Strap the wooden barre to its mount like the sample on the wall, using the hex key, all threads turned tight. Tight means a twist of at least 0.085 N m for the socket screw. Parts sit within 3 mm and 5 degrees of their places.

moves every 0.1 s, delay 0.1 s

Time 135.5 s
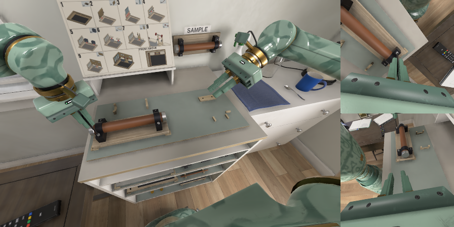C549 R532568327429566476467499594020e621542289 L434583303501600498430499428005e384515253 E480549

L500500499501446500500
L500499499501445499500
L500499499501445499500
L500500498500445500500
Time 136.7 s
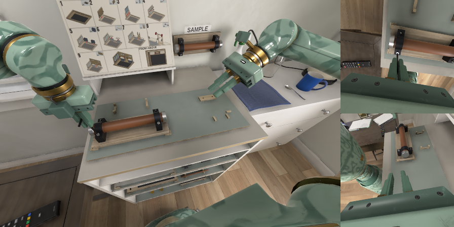C549 R532568327429566476467499594020e621542289 L435582303501600498597500526005e383521253 E480549

L501500500500445500500e499506501
L500500501500445500500
L501500500501446500500
L501501500501445500500
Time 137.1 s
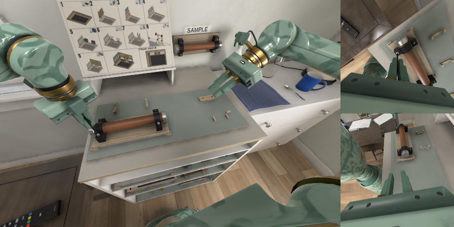C549 R532568327429566476467499594020e621542289 L435583303500600498546501589005e382524254 E480549

L500501500501448499500
L500504500500460499500
L500506500500477500500
L500504499500496500500
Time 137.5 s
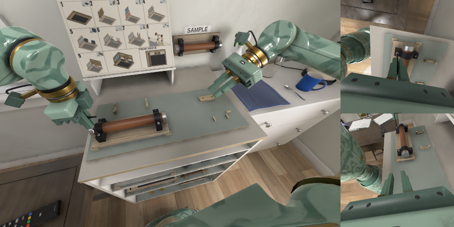C549 R532568327429566476467499594020e621542289 L435585303501600498480502598005e382529254 E480549

L500501499500513500500
L500500499500532500500
L500500499500547501500
L500500499499553501500
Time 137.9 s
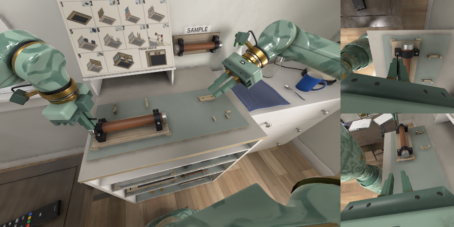C549 R532568327429566476467499594020e621542289 L435585303501600499501501600005e381529254 E480549

L500500499499555501500
L499500499500555500500
L499500499500555500500
L499500499500555500500
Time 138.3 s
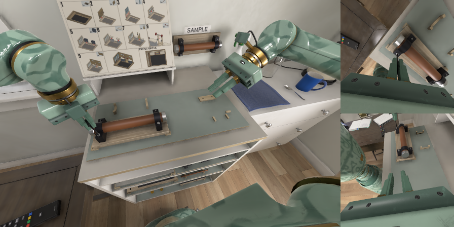C549 R532568327429566476467499594020e621542289 L435585303501600498581500559005e382525254 E480549

L499500499500555501500
L499500499500555501500
L499500500499555501500
L499500500499555500500
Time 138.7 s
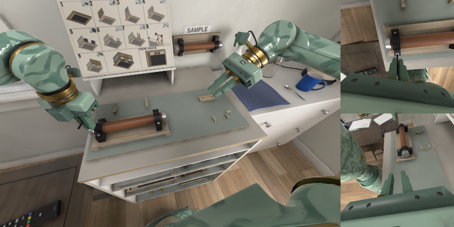C549 R532568327429566476467499594020e621542289 L435585303501600499598499479005e382522253 E480549

L499500500500554500500
L499500500500555500500
L499500500500555501500
L499500500500555501500
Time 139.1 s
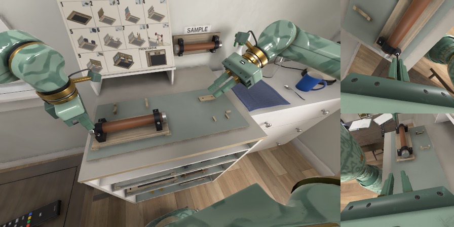C549 R532568327429566476467499594020e621542289 L434585303501600499559498419005e383519253 E480549

L499500500500555501500
L500500500499555501500
L500500500499555501500
L500500500499555501500
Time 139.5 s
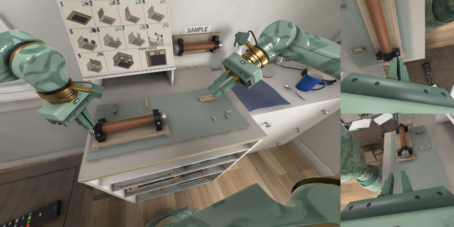C549 R532568327429566476467499594020e621542289 L434585303501600498470499405005e384517253 E480549

L500500500500551500500
L500500500500532500500
hold
hold
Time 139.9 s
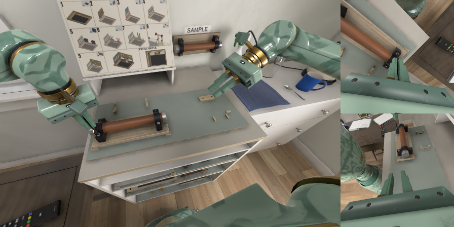C549 R532568327429566476467499594020e621542289 L434585303501600499422500437005e384515253 E480549

L500500500500500500500
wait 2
L500495499
L499492499500497500500
L499493499500478500500
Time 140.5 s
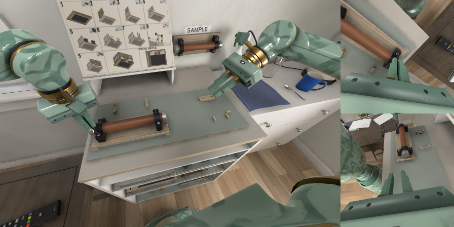C549 R532568327429566476467499594020e621542289 L434585303501600498421500439005e385515253 E480549

L500497499500456500500e500500500
L500500499501447500500
L500500499501446500500
L500500499500445500500
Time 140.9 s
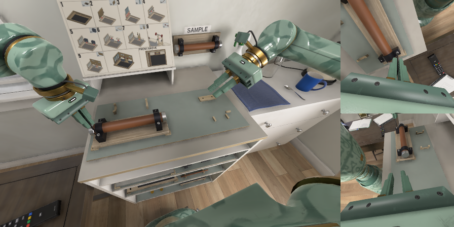C549 R532568327429566476467499594020e621542289 L434583303501600499464499407005e384515252 E480549

L500499499500445500500
L500499499501446500500
L500500499501445500500e498503500
L501500498501445500500
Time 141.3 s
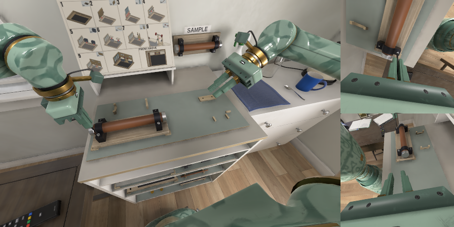C549 R532568327429566476467499594020e621542289 L434583303501600498545498411005e383517253 E480549

L501499499501445500500
L501499499501445499500
L501500499500445499500
L501500499500445500500
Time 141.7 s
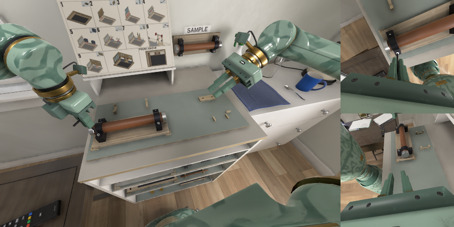C549 R532568327429566476467499594020e621542289 L434583303501600499597499474005e383519253 E480549

L501500500500445500500
L501500500500445500500e500505502
L500499500501445500500
L501500500501445500500
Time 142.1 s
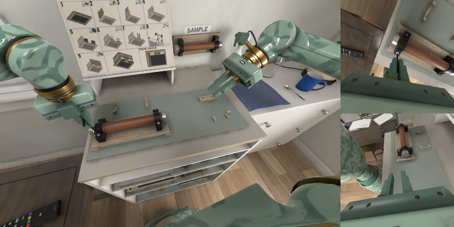C549 R532568327429566476467499594020e621542289 L435583303501600498584500554005e382522253 E480549

L501500500500445500500
L500501500500445500500
L500501500501448500500
L500504500501460500500
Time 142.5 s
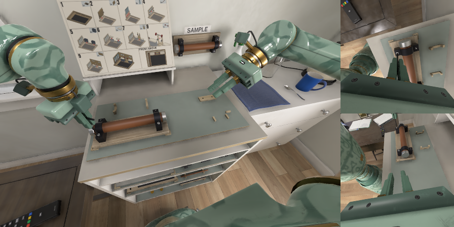C549 R532568327429566476467499594020e621542289 L435583303501600498526502596005e382526254 E480549

L500506500500476499500
L500504500500496499500
L500501499500513500500
L500500499500531501500
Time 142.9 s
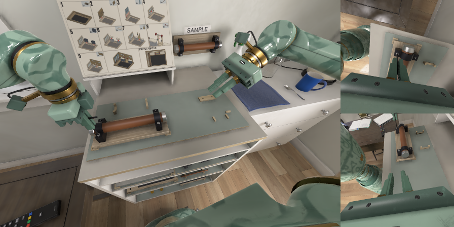C549 R532568327429566476467499594020e621542289 L435585303501600498477502597005e381529254 E480549

L500500499500545501500
L500500499500550501500
L500500499500551500500
L499500499499552500500
